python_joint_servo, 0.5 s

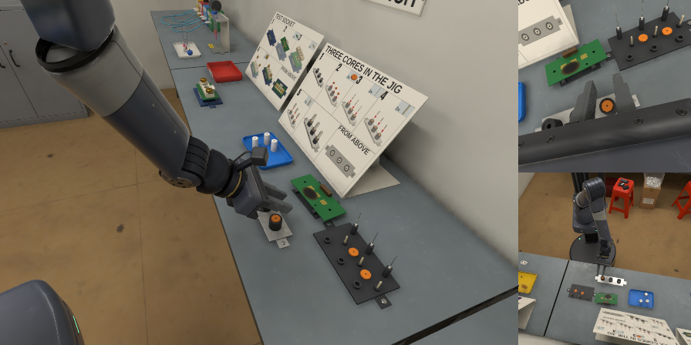R joints -25 48 105 -113 37 -30, 569 97 102, 75 -27 -60, -35 -94 -1, 25. Torso joints 530. Base. Camera 288 -196 516, 46 62 -64, 82 -57 3
arm.servo_j([-0.429, 0.838, 1.838, -1.980, 0.650, -0.523])
arm.gripper.move(0.025)
torso.move(0.530)
base.move(0.000, 0.000, 0.000)

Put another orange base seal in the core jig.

arm.servo_j([-0.312, 0.870, 1.605, -1.360, 0.648, -0.964])
